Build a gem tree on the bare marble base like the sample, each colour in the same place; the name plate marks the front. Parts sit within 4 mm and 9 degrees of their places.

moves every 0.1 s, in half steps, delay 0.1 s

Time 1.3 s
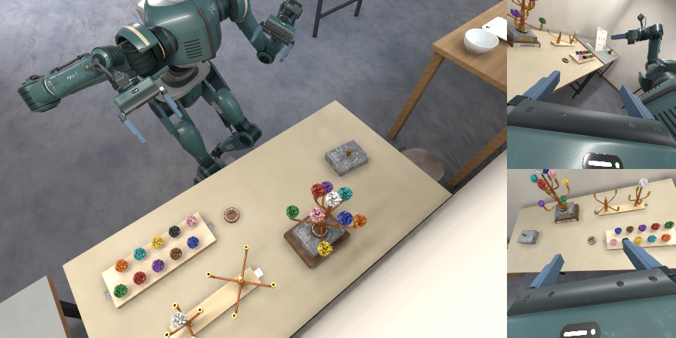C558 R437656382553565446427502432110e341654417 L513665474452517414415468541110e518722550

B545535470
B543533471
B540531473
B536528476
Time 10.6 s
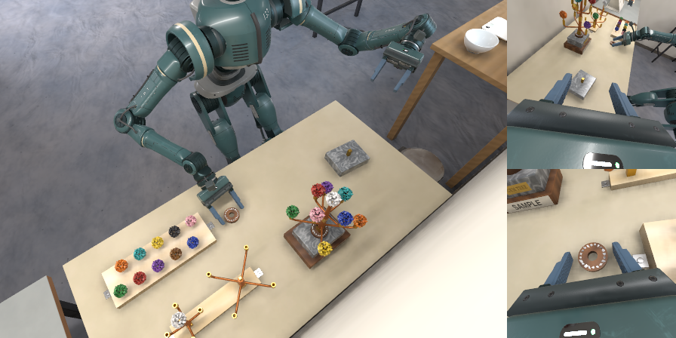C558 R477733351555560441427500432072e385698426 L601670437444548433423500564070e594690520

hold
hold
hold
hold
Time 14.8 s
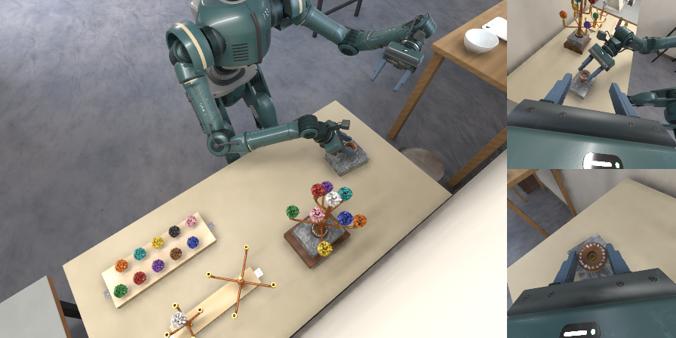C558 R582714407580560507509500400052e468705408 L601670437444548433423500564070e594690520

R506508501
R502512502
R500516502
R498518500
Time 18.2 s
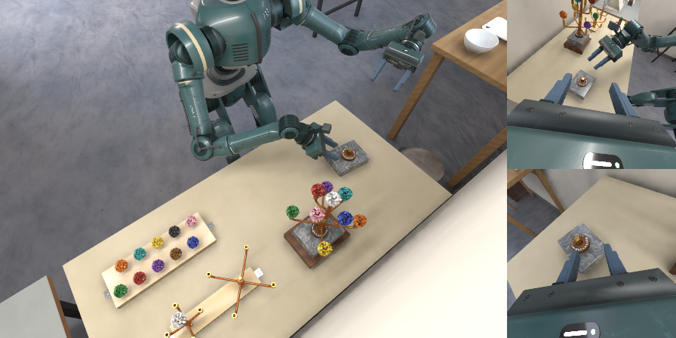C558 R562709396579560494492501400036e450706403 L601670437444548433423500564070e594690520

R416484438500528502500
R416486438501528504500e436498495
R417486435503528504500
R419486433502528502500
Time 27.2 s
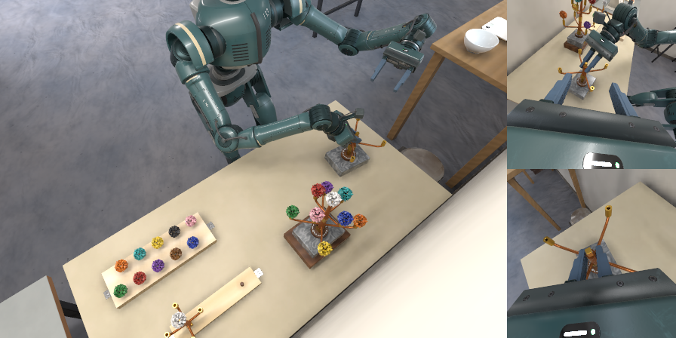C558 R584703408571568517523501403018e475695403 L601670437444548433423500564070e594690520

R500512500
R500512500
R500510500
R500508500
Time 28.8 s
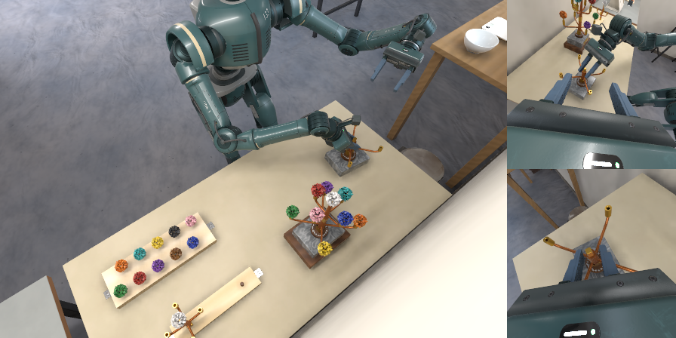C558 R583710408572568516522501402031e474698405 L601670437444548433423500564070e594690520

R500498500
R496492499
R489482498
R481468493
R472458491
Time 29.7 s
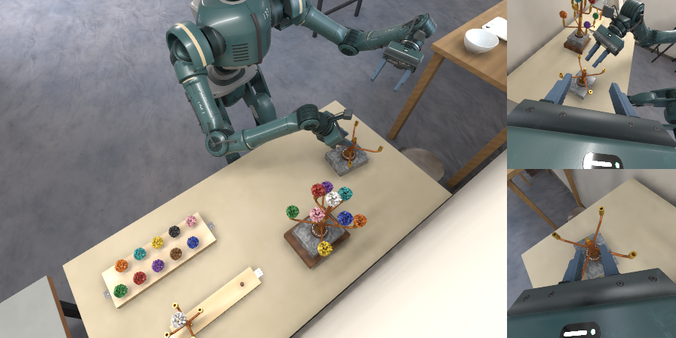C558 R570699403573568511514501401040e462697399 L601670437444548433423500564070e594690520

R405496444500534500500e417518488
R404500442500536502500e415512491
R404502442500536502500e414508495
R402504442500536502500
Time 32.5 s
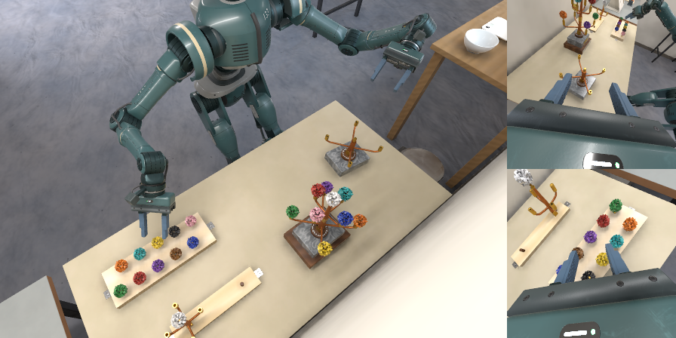C558 R418706321489571431401501516051e385691418 L601670437444548432423500564070e594690520

R404522450500534500500
R413528455500530502500
R443534467500520502500e504488487
R473534483e497486492
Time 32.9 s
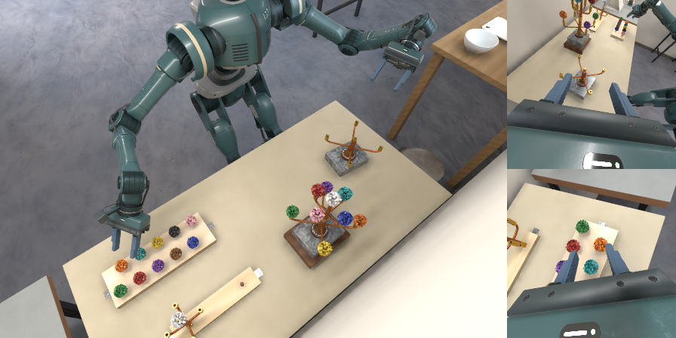C558 R398711311474572435408501538051e387688415 L601670437444548432423500564070e594690520

R490522492498504500500e493484497
R497510496e494488499
Re496492499
hold
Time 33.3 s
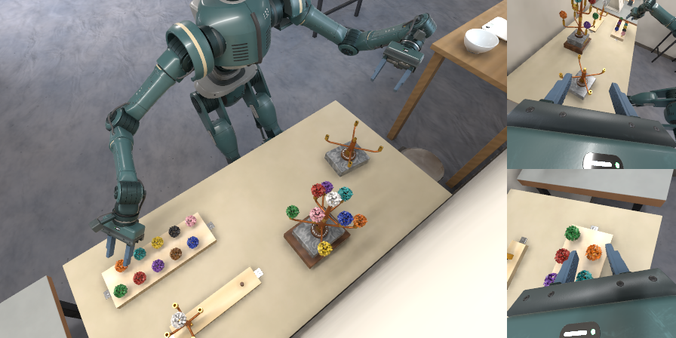C558 R396715309472571436409501541051e385686414 L601670437444548432423500564070e594690520

hold
hold
R499514496
R497530492500498502500
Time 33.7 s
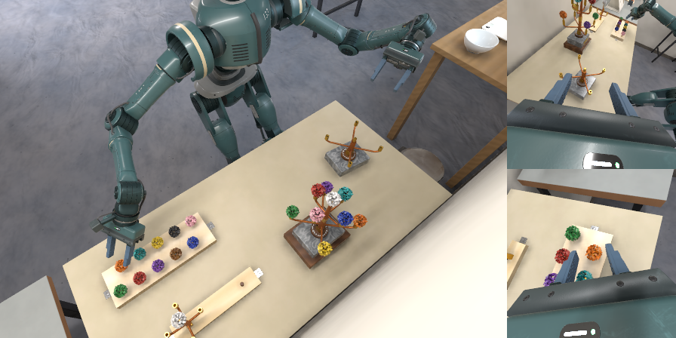C558 R396716309472571436409501541051e386686414 L601670437444548432423500564070e594690520

R496538491
R496534491
R497530492
R497524492
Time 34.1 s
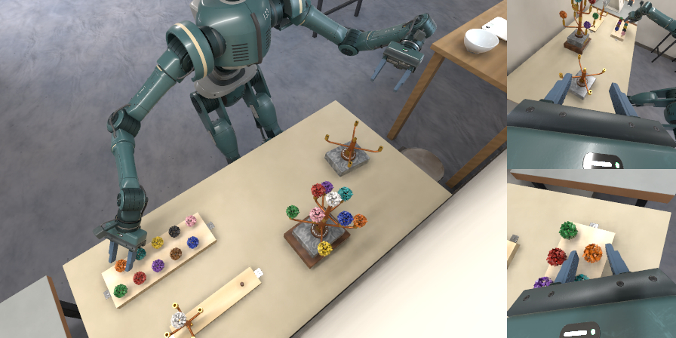C558 R395723307472571435408500540051e387688414 L601670437444548433423500564070e594690520

R497516496
R500506498
hold
R500500500
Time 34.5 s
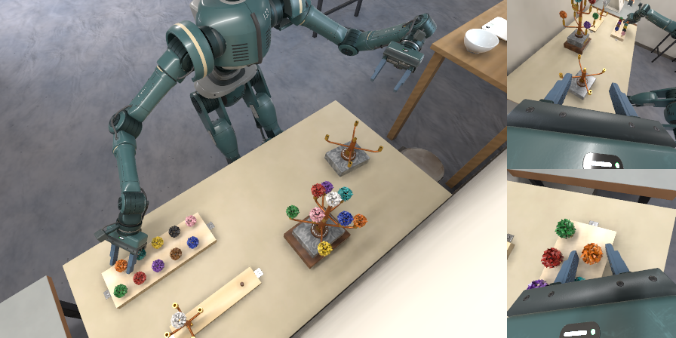C558 R395725306472571435408500540051e388688413 L601670437444548433423500564070e594690520

R500500500502500500473
hold
hold
hold
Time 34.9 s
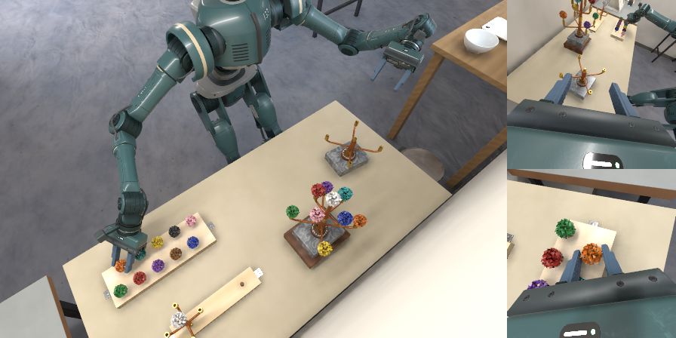C558 R395725306472572436408500540036e388688413 L601670437444548433423500564070e594690520

R500498500
R500490500
R500480500
R500466500
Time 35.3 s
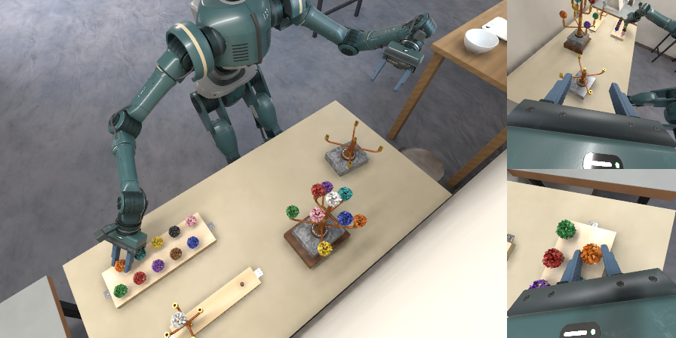C558 R395723306472572436408500540035e387687413 L601670437444548433423500564070e594690520

R504454501
R524448510500494500500
R549450522500488500500
R573458532500480500500
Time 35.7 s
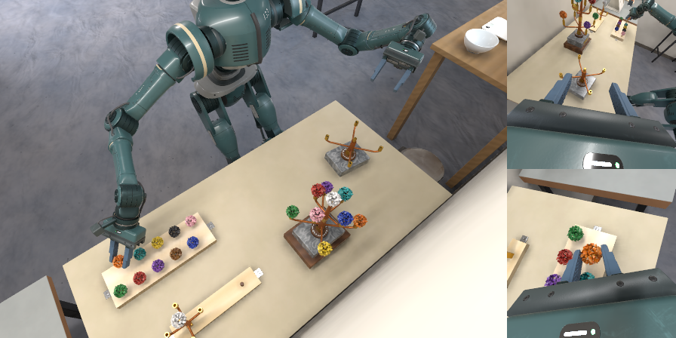C558 R400713308475571435407500536035e385684413 L601670437444548433423500564070e594690520

R590468537500476500500
R599476541500474500500
R601480541500474500500
R601486543502474500500
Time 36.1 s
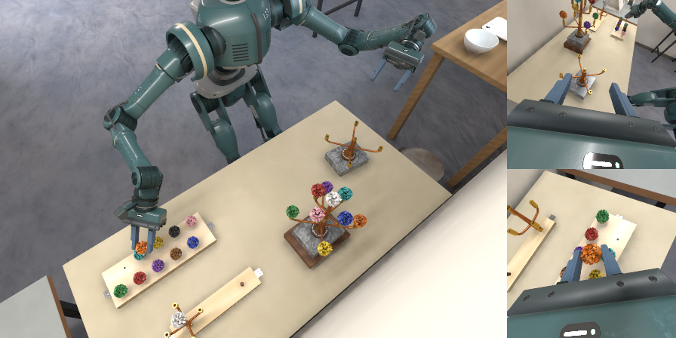C558 R421707317487571431402500518035e385685414 L601670437444548433423500564070e594690520

R601488543502472498500
R601488543500472498500
R601488543500472500500
R601488543500472500500
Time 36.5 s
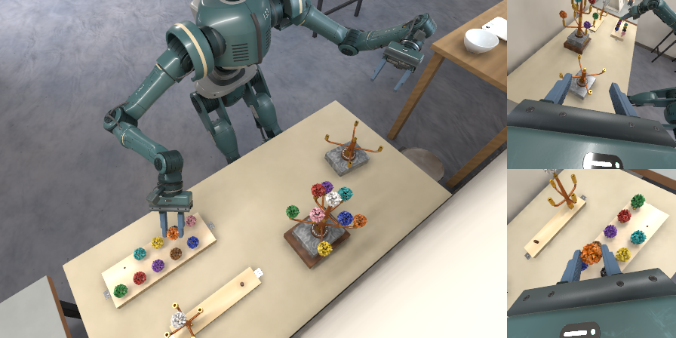C558 R443705326501571430400500498035e386683412 L601670437444548433423500564070e594690520

R601488543502474498500
R601488543502474498500
R601490545500472500500
R599490545500472500500
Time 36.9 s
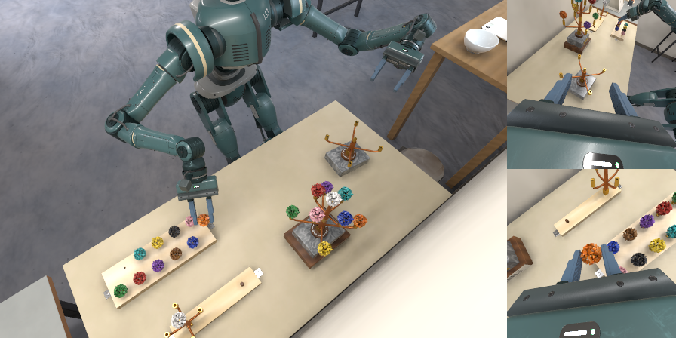C558 R464702336515572432402500478035e391682406 L601670437444548433423500564070e594690520

R599488545500472498500
R601488545500472498500
R601488545500474500500
R601488545500474500500
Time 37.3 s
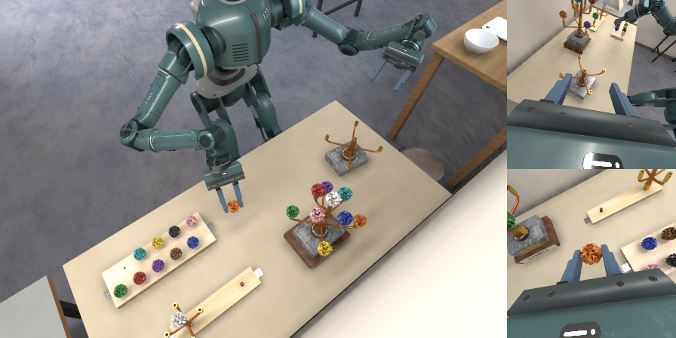C558 R486700345528572436409500459035e404689400 L601670437444548433423500564070e594690520

R599488545502472500500
R600490547502472500500
R600488547500474498500
R600488547500474498500
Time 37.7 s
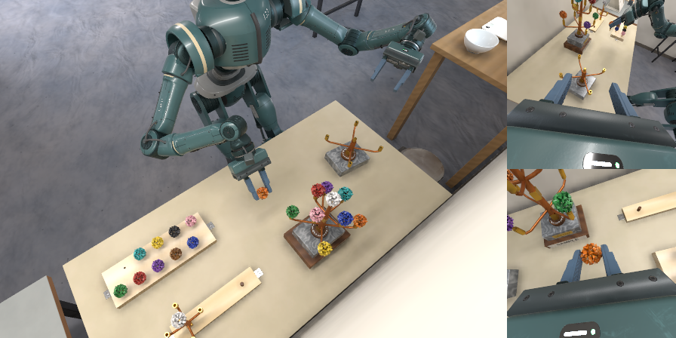C558 R508697355540572443418500442035e420694396 L601670437444548433423500564070e594690520

R599488545500472500500
R600488547500472500500
R598488548500474498500
R598488548502474498500
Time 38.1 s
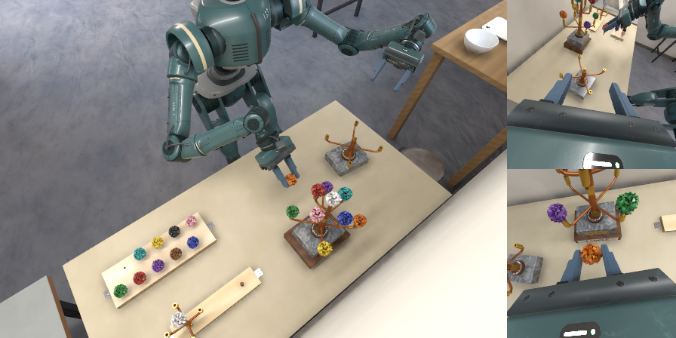C558 R529695365551572452432500427035e438695393 L601670437444548433423500564070e594690520

R598488548502474500500
R600488547500472500500
R600488547500472498500
R598488548500474498500e578490515
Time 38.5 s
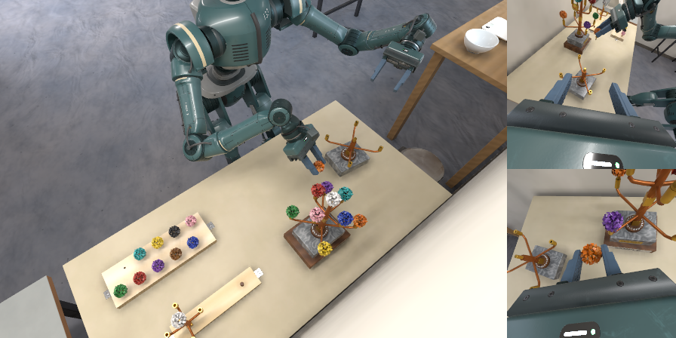C558 R551692375559572464448500415035e455693394 L601670437444548433423500564070e594690520

R596488548500474498500e578488519
R596488550500474500500
R598488550500472500500
R598488548500472498500
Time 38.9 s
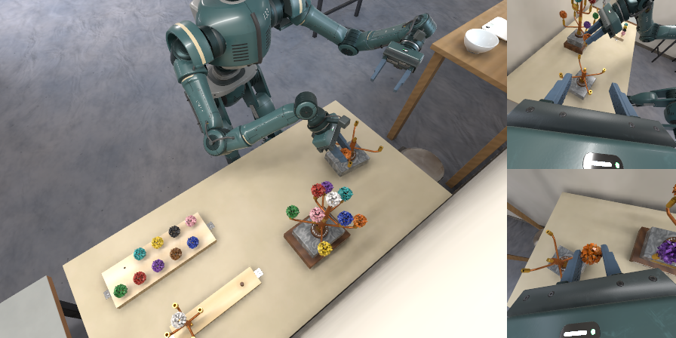C558 R572690385565572476466500406035e472688397 L601670437444548433423500564070e594690520

R596492548500474498500
R596494548500474500500
R596498548502474500500
R594508546502474498500
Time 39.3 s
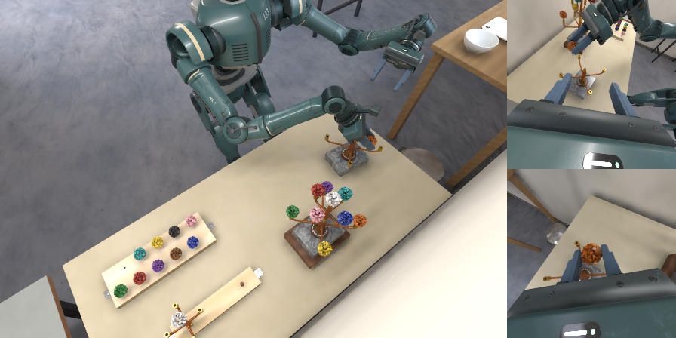C558 R594688395569572490485500401035e488680404 L601670437444548433423500564070e594690520

R583520542500476498500
R549526526500486498500
R518528509
R502524498
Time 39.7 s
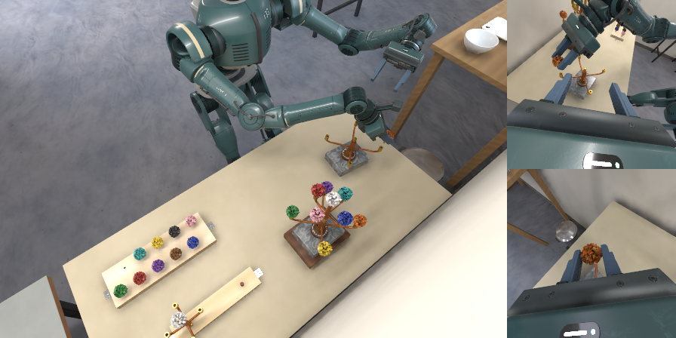C558 R605693401570571497496500400035e496677411 L601670437444548432423500564070e594690520

R500516498
R500508498
R500504500
hold
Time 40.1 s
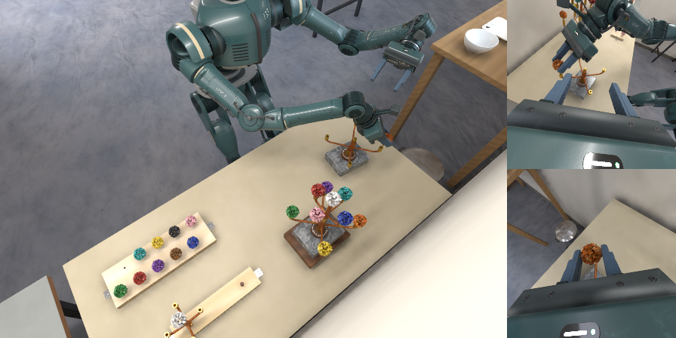C558 R606696401570571497496500400035e496678411 L601670437444548433423500564070e594690520

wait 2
R500504498
R500508498
R500510498
R500510500
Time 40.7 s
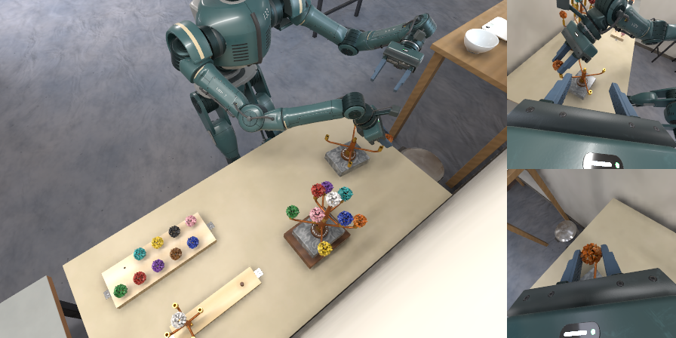C558 R606697400570571497496501400035e495679411 L601670437444548433423500564070e594690520

R498512500
R498512500
R500510498
R500506500
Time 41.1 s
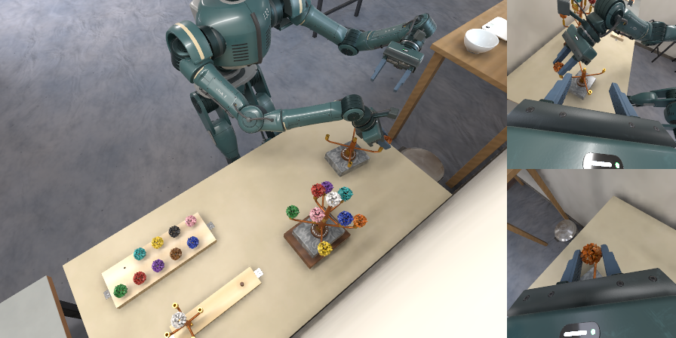C558 R605699400570571497496501400035e495680411 L601670437444548433423500564070e594690520

R500504500
hold
hold
hold
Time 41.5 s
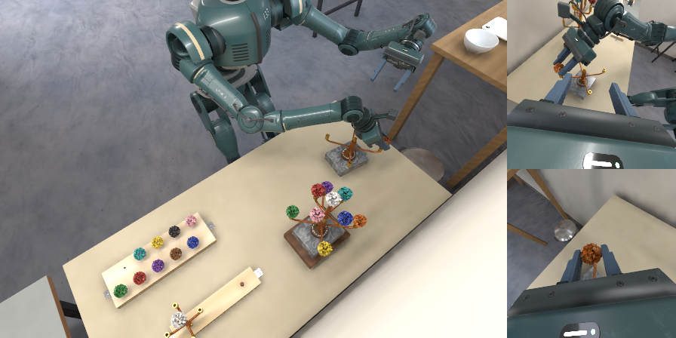C558 R605700400570571497496501400035e495680411 L601670437444548433423500564070e594690520

R500504500
R500506500
R500506500
R500504500500498502510
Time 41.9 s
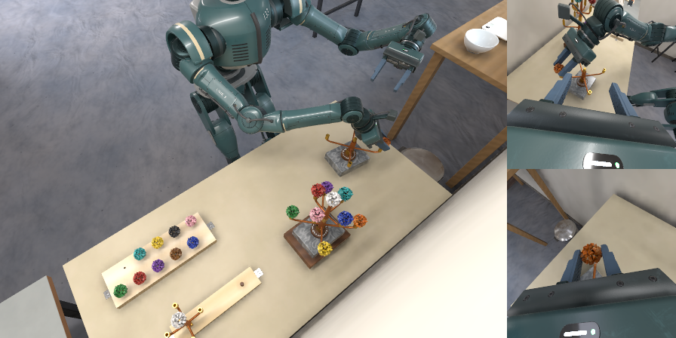C558 R605701400570571497496501400035e495681411 L601670437444548433423500564070e594690520

R498502500500498502509
R500500500500500500500
R500500500
hold
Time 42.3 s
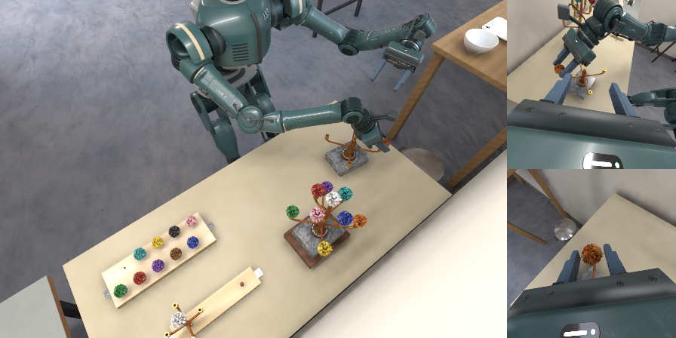C558 R605701400570572498496501400044e495680411 L601670437444548433423500564070e594690520

R496492501e500504502
R492482499
R488468500
R480456500
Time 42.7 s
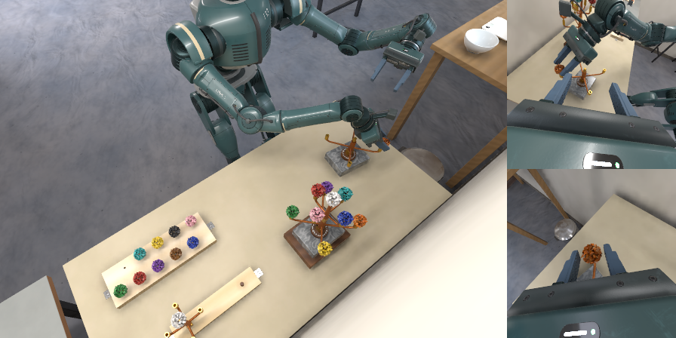C558 R604697400570572498496500400044e494680410 L601670437444548433423500564070e594690520

R459454495500506500500
R437458487500514500506
R417470478500520500500
R404478472500524502500
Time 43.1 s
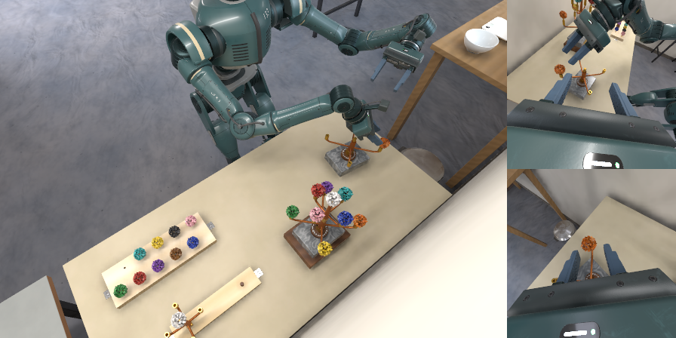C558 R591688398570571491487500401050e485683403 L601670437444548433423500564070e594690520

R395486472502526502500e431532467
R393492470502528502500e430534474
R393496470500528502500
R393498468500530502500
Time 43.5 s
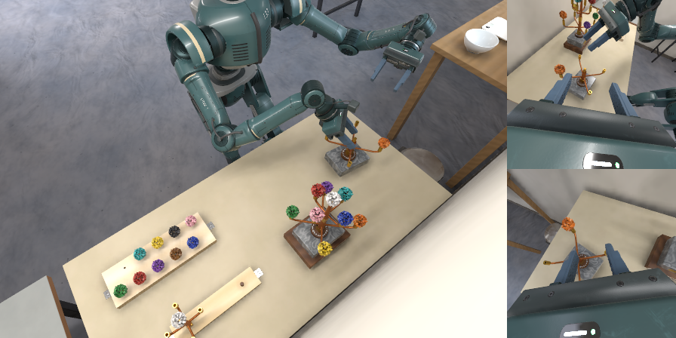C558 R568686392566572478468501405050e470689397 L601670437444548433423500564070e594690520

R393498468502530502500
R393500468502530502500
R394502466500530502500
R394502464500530502500e415494478
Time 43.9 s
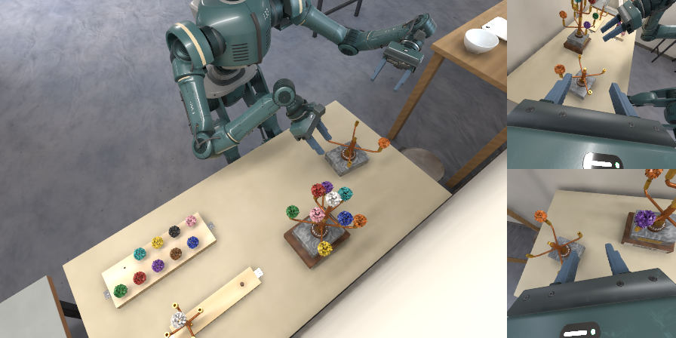C558 R545686386560572465448502415050e454692393 L601670437444548433423500564070e594690520

R394502462500528502500e409488480
R393502460502530502500
R395504460502530502500e407484492
R397504455500530502500e399468491
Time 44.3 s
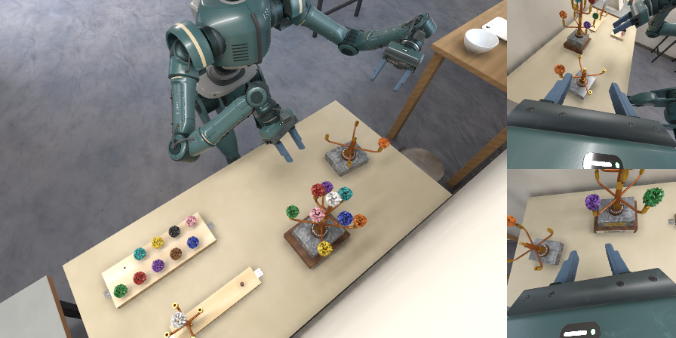C558 R522686378551573454431502428050e435689391 L601670437444548433423500564070e594689520

R396506453500530502500
R398508453500530502500
R400508451502530500500
R400508449500530500500
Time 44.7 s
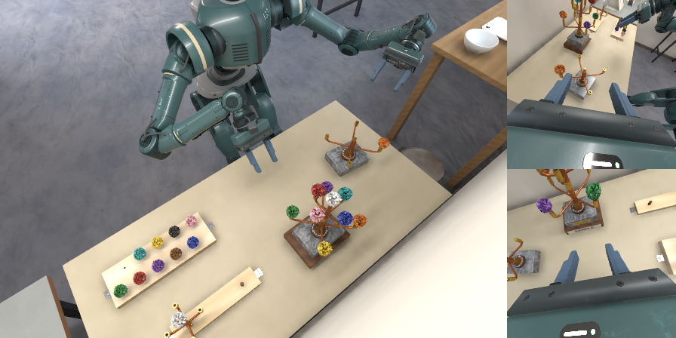C558 R500687368539573444417502445050e413684393 L601670437444548433423500564070e594690520

R401510446500530502500
R403510444500530502500
R404512442500530502500
R404512440500530502500
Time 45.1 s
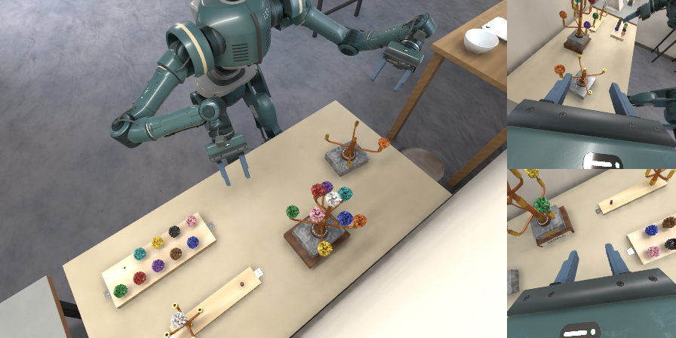C558 R479690357525574437407502464050e394673400 L601670437444548432423500564070e594690520

R406512437500530500500
R409512435500528500500
R413514434500528500500e475366529
R413514434500530502500
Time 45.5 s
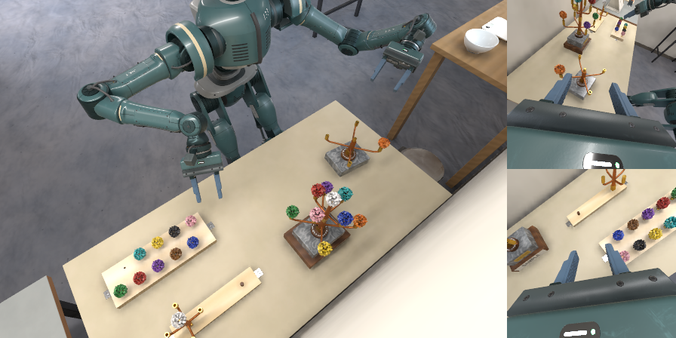C558 R459693343511574434401502485050e384645407 L601670437444548432423500564070e594690520

R411514431500530500500
R412518430500528500500
R416518429500528502500
R418520429500528502500
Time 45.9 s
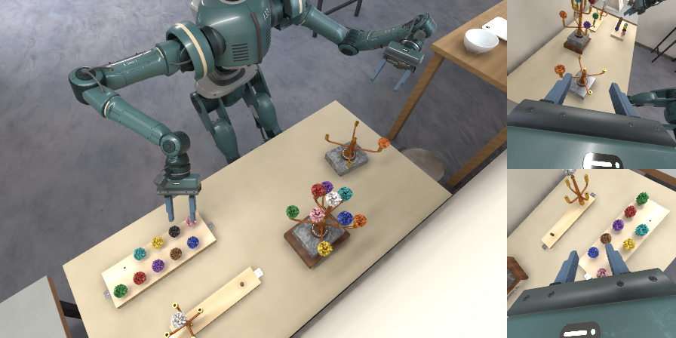C558 R441696328497574433400502507050e383641408 L601670437444548432423500564070e594690520

R420522427500528502500
R420522427500528502500
R420524429500528500500
R420526429500528500500
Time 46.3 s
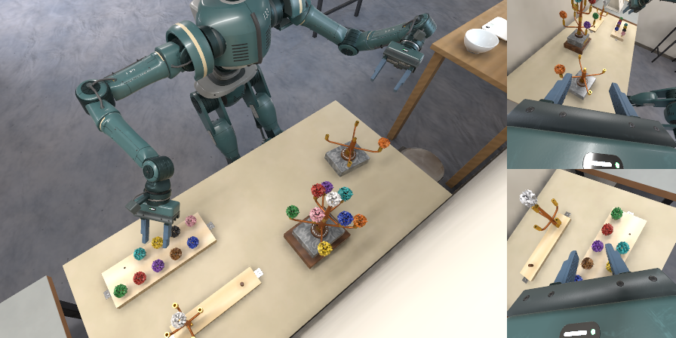C558 R423701312483575436404501527050e384653405 L601670437444548432423500564070e594690520

R420528429500528502500
R423532430502528502500
R429536433500526502500
R439540440500522502500
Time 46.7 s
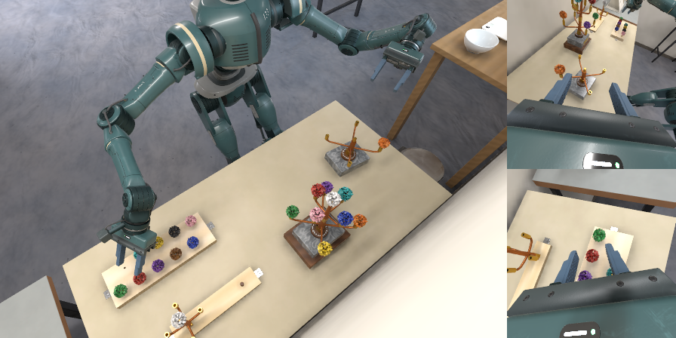C558 R405707297470575441411501546050e394673399 L601670437444548433423500564070e594690520

R460542458500514500500
R482536479498506500500
R494522491
R497508496
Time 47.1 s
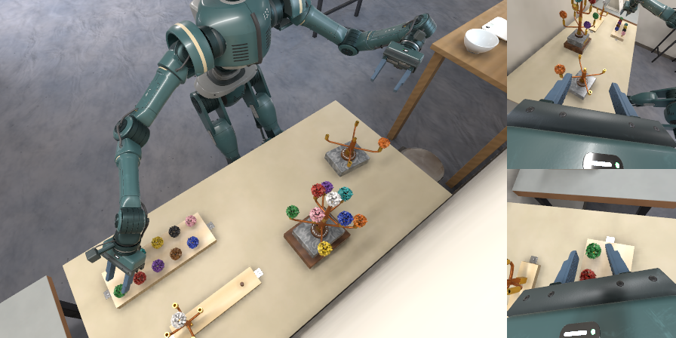C558 R399715292466575443415501552050e402677396 L601670437444548432423500564070e594690520

R502502498500500500500
hold
hold
hold
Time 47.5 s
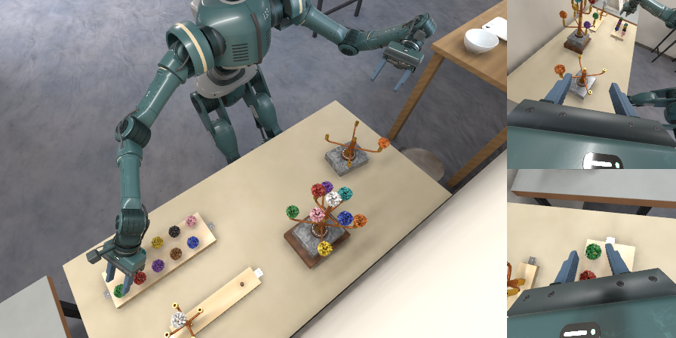C558 R399715291466575443415500552050e402677396 L601670437444548433423500564070e594690520

R499514496
R497528492
R494536491
R494536491
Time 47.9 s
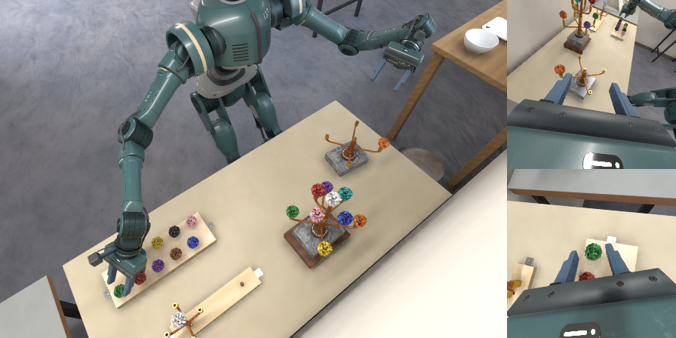C558 R399720290466575443415501552050e404679395 L601670437444548433423500564070e594690520

R497532492
R497524492
R497514494
R498506498e500494498
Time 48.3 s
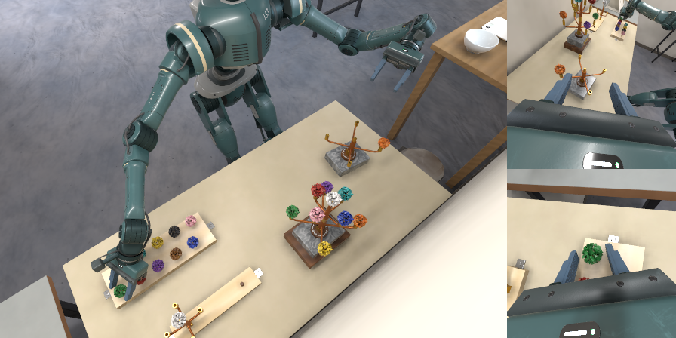C558 R398726288466575443415501552050e408680394 L601670437444548433423500564070e594690520

hold
hold
hold
R500500500500500500473
hold
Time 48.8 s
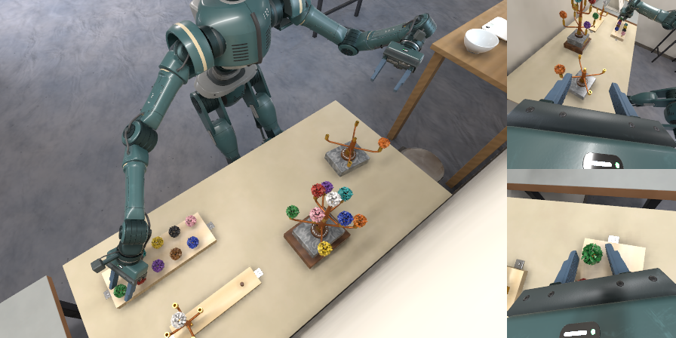C558 R398726288466575443415501552050e407679394 L601670437444548433423500564070e594690520

hold
hold
hold
hold
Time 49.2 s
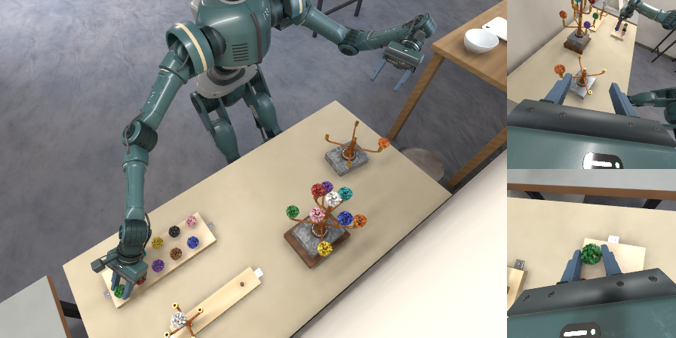C558 R398726288466575443415501552035e407679394 L601670437444548433423500564070e594690520

R500496500
R500486500
R500472500
R500458500
R517452503502496500500
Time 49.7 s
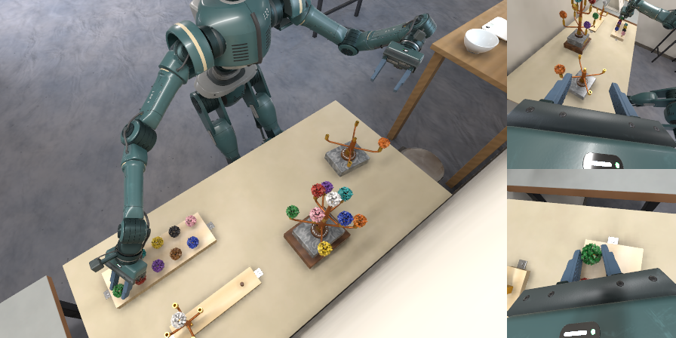C558 R398722288466575443415501552035e406677394 L601670437444548433423500564070e594690520

R543454513504488497500
R573464522506480497500
R592474528508472497500
R605484532509468496500
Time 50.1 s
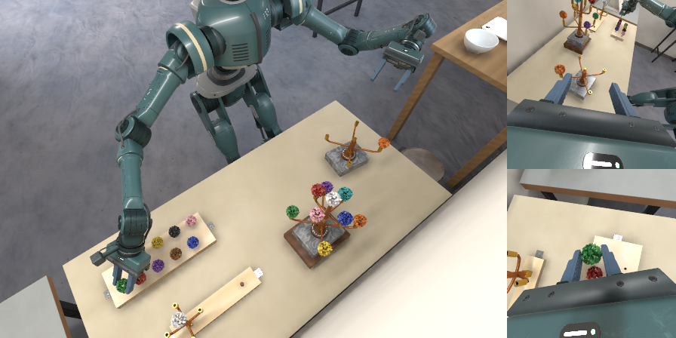C558 R409713292473577442410500543035e402675395 L601670437444548433423500564070e594690520

R606490534509468496500
R605496540509468496500
R600498551506468497500
R596500558502470498500
